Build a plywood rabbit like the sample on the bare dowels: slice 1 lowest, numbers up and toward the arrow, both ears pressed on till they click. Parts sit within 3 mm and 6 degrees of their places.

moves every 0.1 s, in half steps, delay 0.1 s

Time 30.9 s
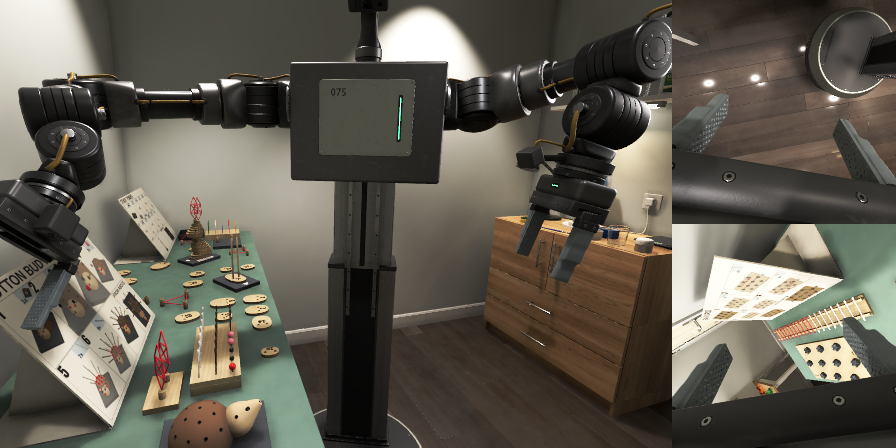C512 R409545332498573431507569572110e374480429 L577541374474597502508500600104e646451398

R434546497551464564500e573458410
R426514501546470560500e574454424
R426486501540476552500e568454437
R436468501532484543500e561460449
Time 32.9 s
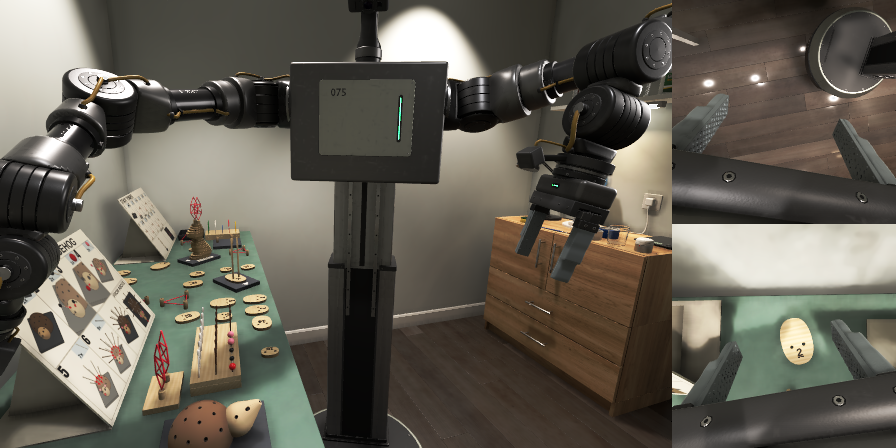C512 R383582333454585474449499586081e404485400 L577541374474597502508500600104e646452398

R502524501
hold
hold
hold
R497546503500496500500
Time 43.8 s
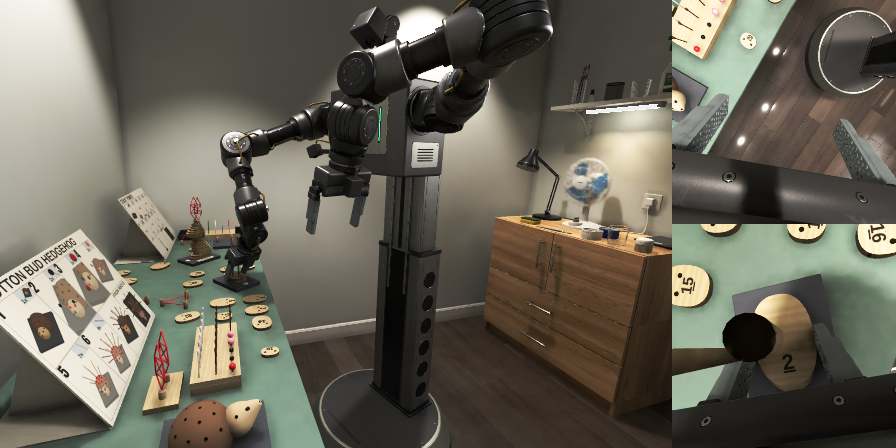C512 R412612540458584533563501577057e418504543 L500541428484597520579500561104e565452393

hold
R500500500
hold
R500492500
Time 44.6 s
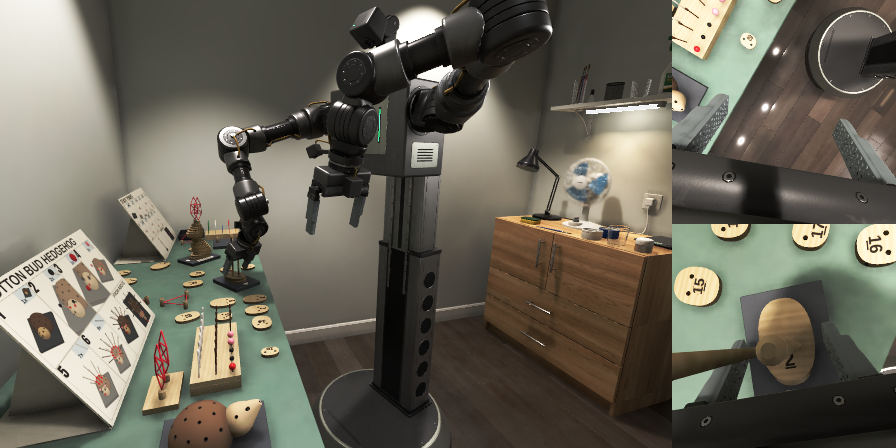C512 R413605540458586529559501581072e415498545 L500541428484597520579500561104e565452393

R507374495491434477500e443384596
R508374496493430474500e449390617
R508374496496434473500
R508372496498444477500
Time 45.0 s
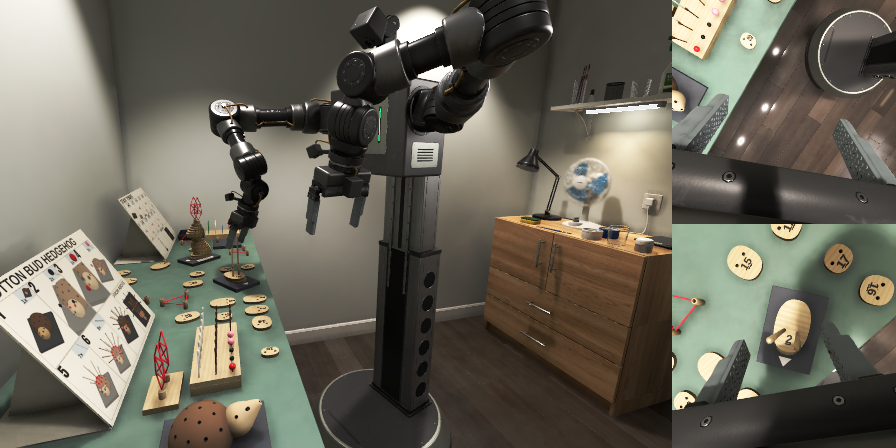C512 R414580539465593507518500598072e404474563 L500541428484597521579500561104e565452393

R508372496499466486500
R507374498501486493500e514394546
R506390500
R504416501503500500500
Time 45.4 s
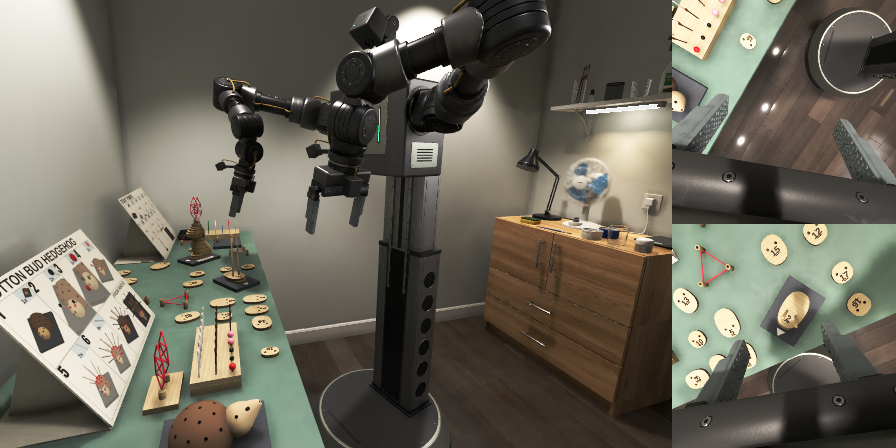C512 R416553538475597497491501600072e403452580 L500541428484597520579500561104e565452393

R502452501
R499484502
hold
hold
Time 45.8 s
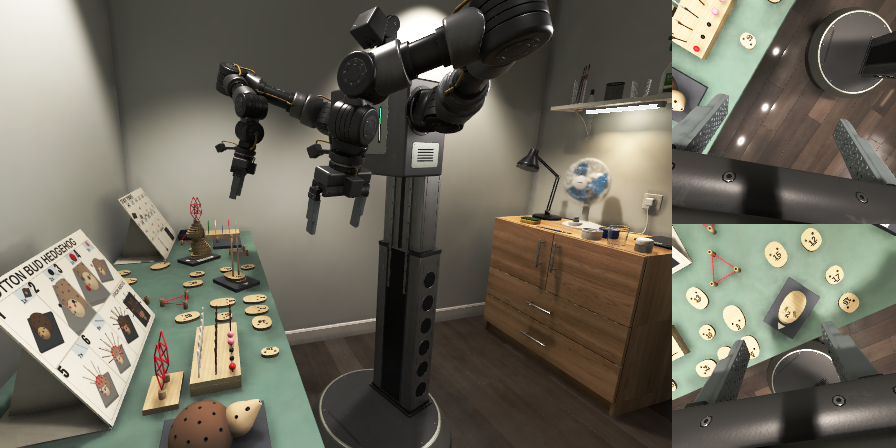C512 R416541538474597498490500600072e406442582 L500541428484597520579500561104e565452393

hold
B501500496
B504500488
B507500477
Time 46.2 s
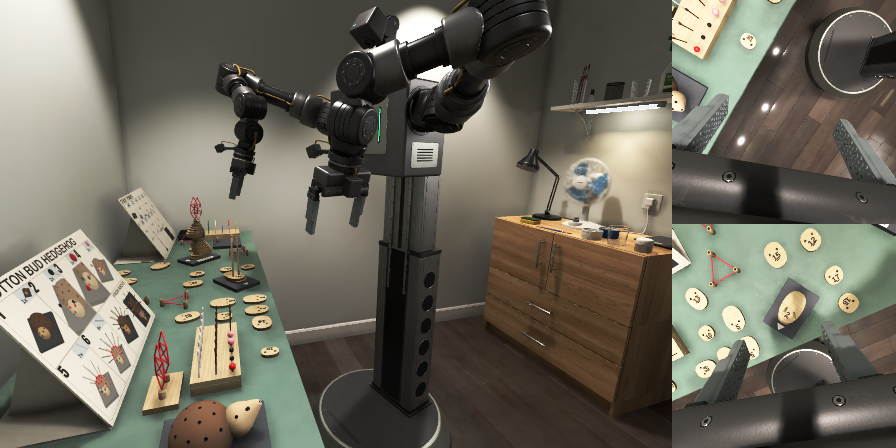C512 R416541539475597498491500600072e406442583 L499541428484597520579500561104e564452393

R496502502 B510500468
L493500502 B512500460
B515499453
R500500503 L499500502 B517499445
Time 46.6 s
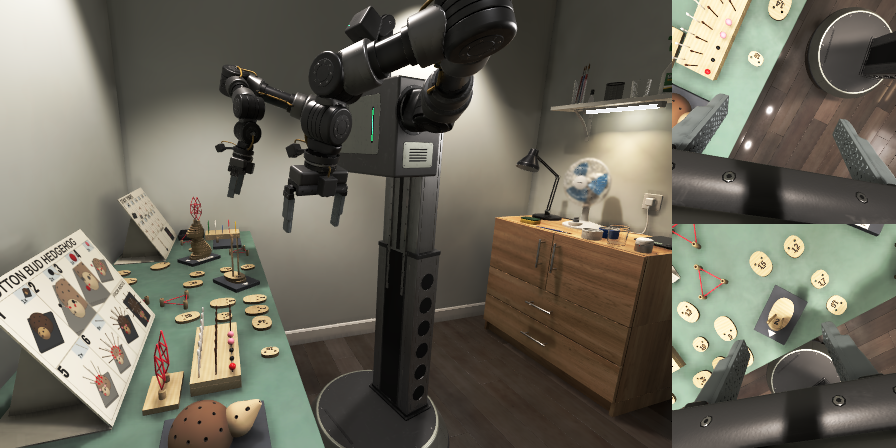C512 R412542548475597500500500600072e406442593 L486541430486597522584500554104e547452390

B519499439
L499500502 B521499433
R497500503 B523498428
B524498423
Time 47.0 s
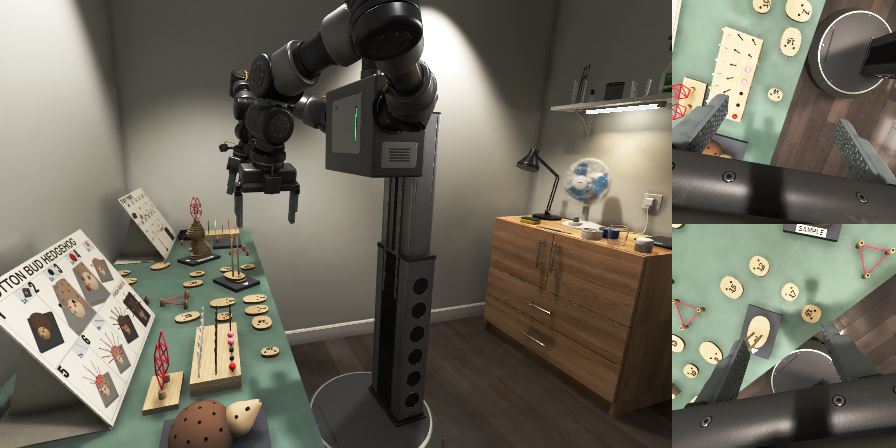C512 R408541568475597505518500598072e409442613 L459541439490597524593500538104e512452389

L497500503 B525498421
B526498419
B526498418
B526498418
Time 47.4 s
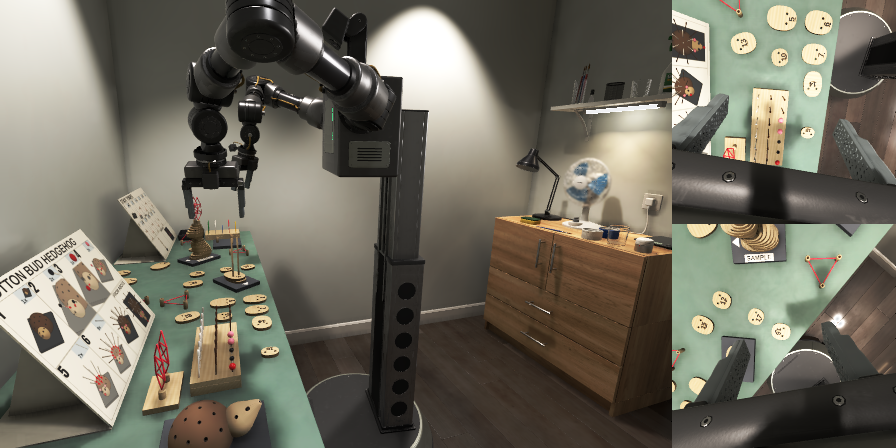C512 R407541595477597511540500592072e419442639 L426541458496597526599500515104e466452396

B526498419
B525498420
B524498423
B523498429
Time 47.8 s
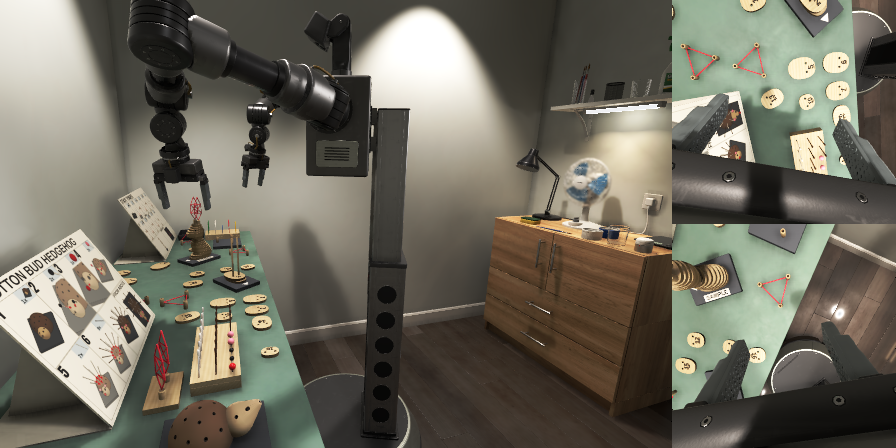C512 R413541623480597516561500579072e436442662 L398541485503597526600500490104e421452416

L503498500 B522498433
B520499438
B518499445
B515499451
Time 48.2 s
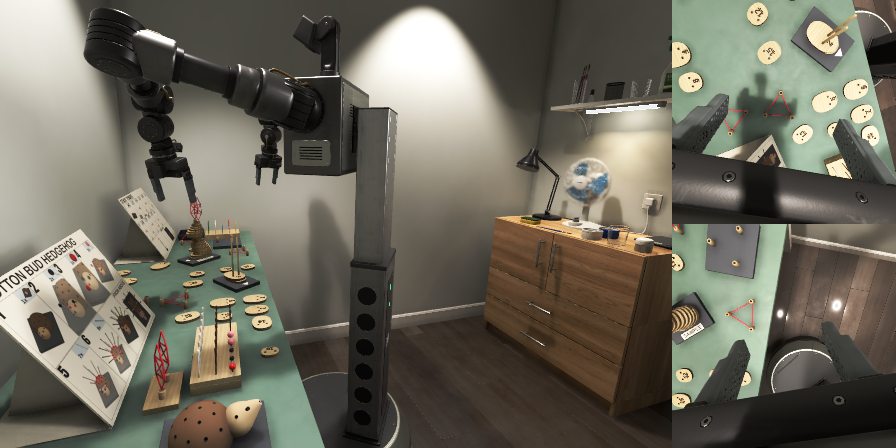C512 R423542644484597519576500565072e453442678 L380541512508597524595500470104e389452439

B512499460
R501498498 L503498497 B510499469
R501498496 B508499477
L501500496 B505499485
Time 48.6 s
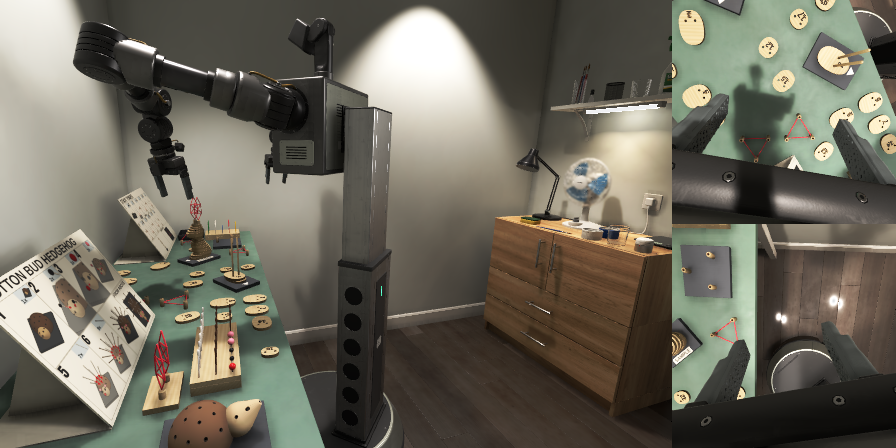C512 R432542656486597521584500554072e466442686 L372541531511597523591500458104e371452457

R498500496 L501500496
hold
hold
hold
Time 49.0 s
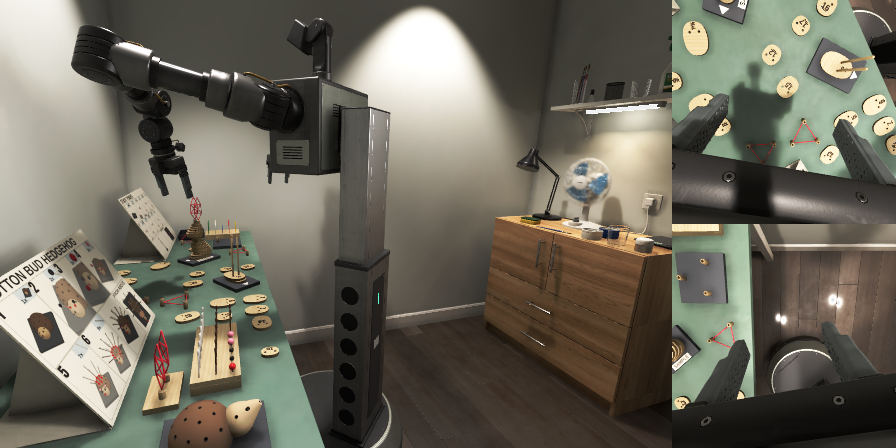C512 R433542658487597522585500552072e468442687 L371541534512597523590500456104e368452461

hold
hold
hold
hold
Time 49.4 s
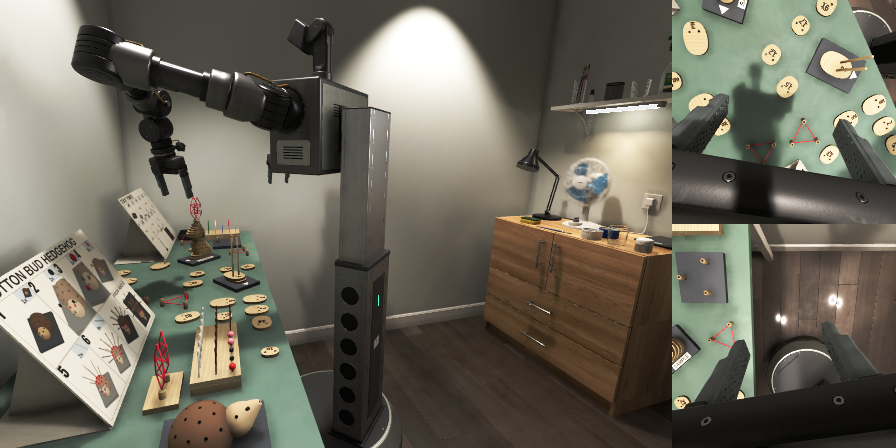C512 R433542658487597522585500552072e468442687 L371541534511597523590500456104e368452461

hold
L485520518503490500500
L467544540504478498500
L451564558507456498500
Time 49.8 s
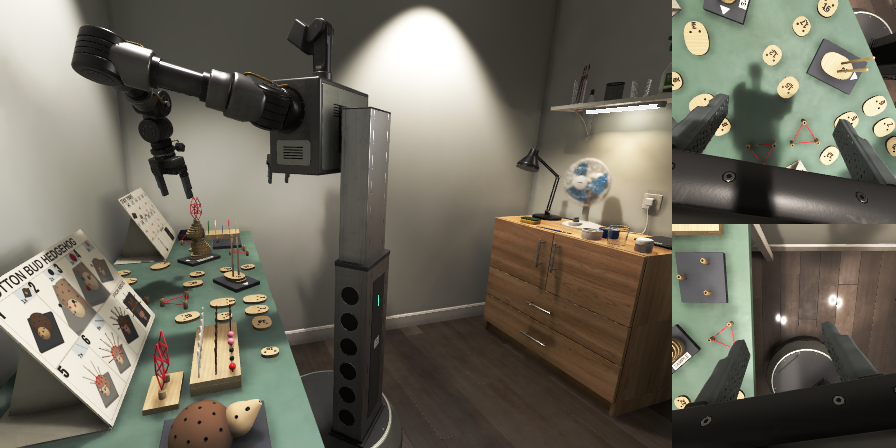C512 R433541658487597522585500552072e468442687 L370542535511596524591500458104e368453462

L441572568513438497492
L438572568514426499500
L441566560516424500500e485558537
L445564556516424503500
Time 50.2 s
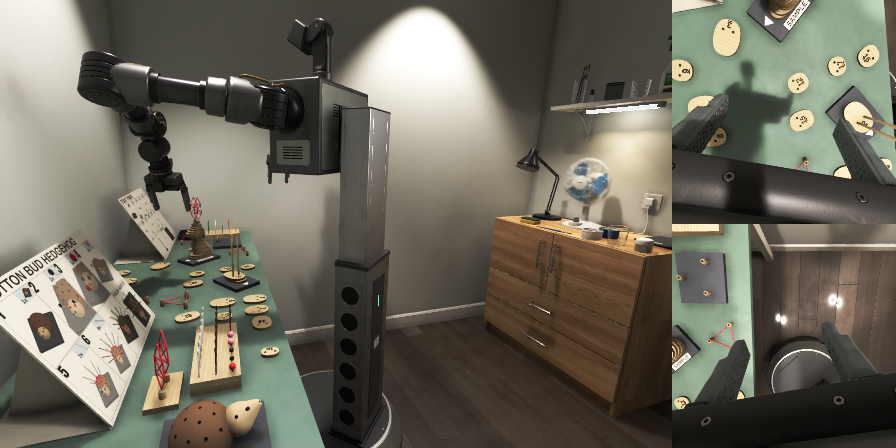C512 R433542658487597522585500552072e468442687 L358557549501594533600500497100e363464470

L445562556515424507500
L445560553514426509500
L443560552515424510500
L442562550514424512500
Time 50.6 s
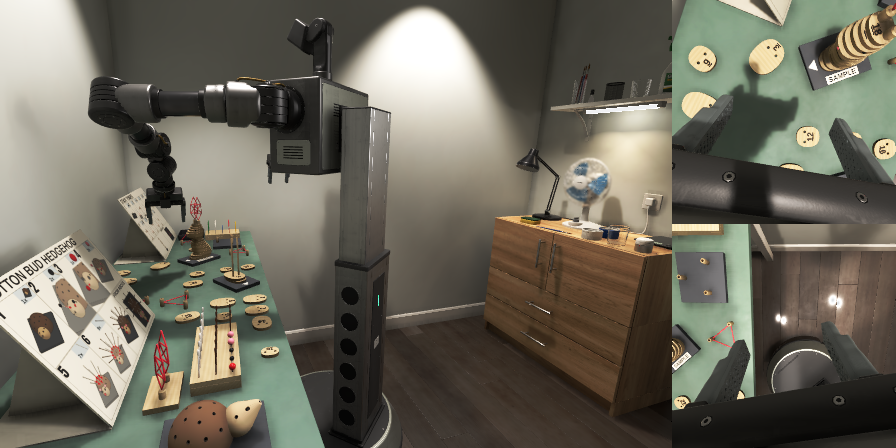C512 R433541658487597522585500552072e468442687 L347570560479590537587500549096e361477480

L443564552511424512500e502564601
L439570554508424515500
L439572554506426515500
L449568548505436512500
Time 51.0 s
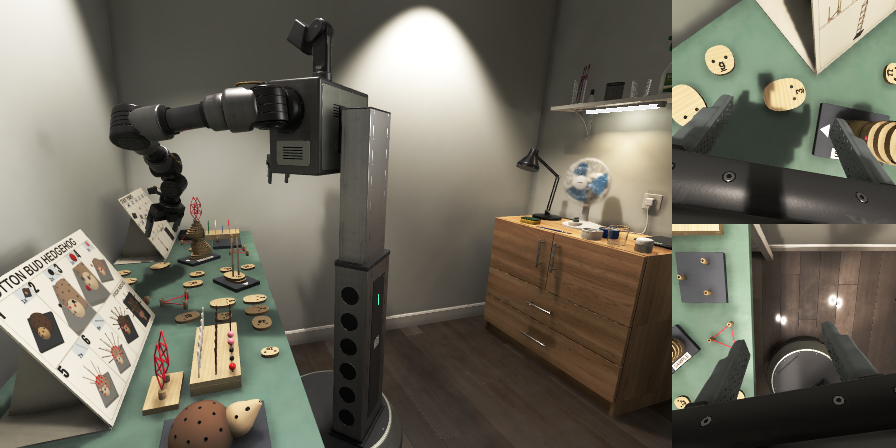C512 R433542658487597522585500552072e468443687 L334584571454585525549500587096e361491499

L462556536504452511500
L479534519502474507500
hold
hold
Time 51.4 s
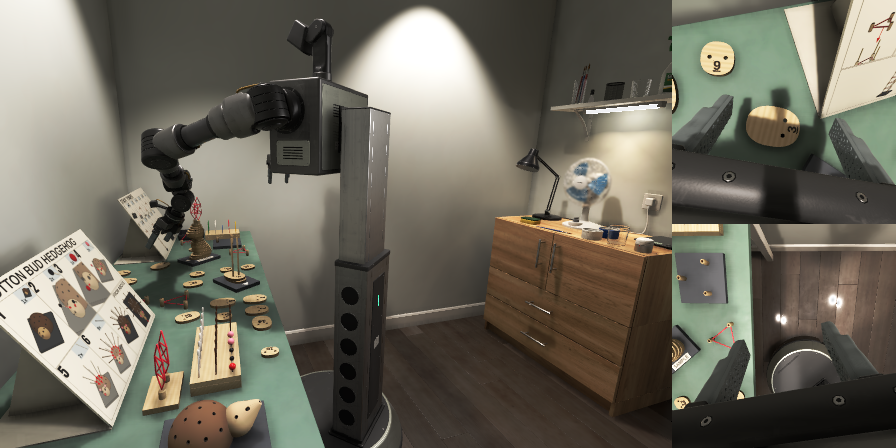C512 R433542658487597522585500552072e468442687 L326596579443581509516500599096e368504519

L501500498499500502500
L500500500
hold
L500504500
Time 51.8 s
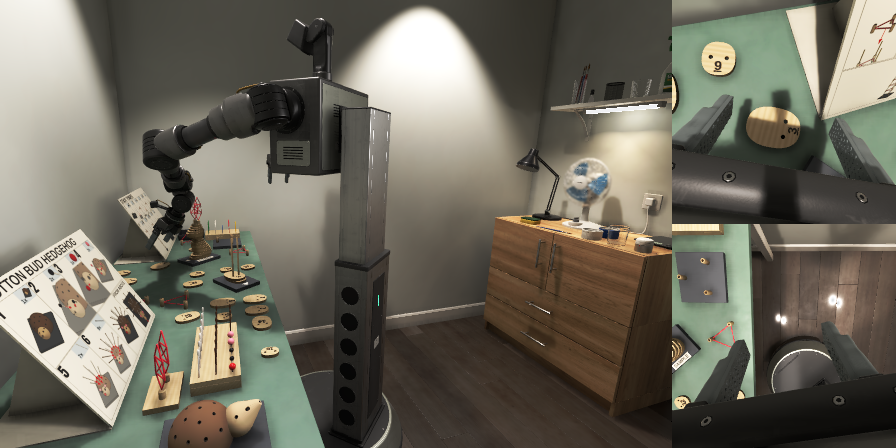C512 R433541658487597522585500552072e468442687 L326596578442581509515500599096e368504519

L500530497
L501558496
L503572497
L501570498502498501500
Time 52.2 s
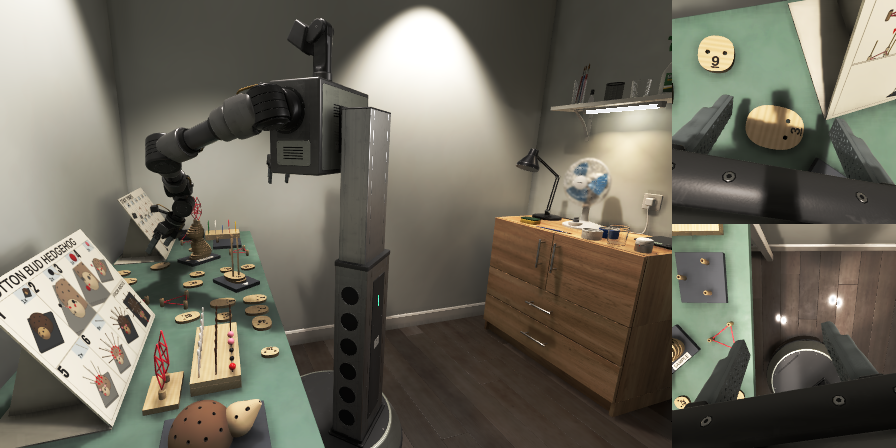C512 R433542658487597522585500552072e468443687 L326602578442581509515501599096e370508520

L501560498
L501544498
L501530498
L503522500500500500472
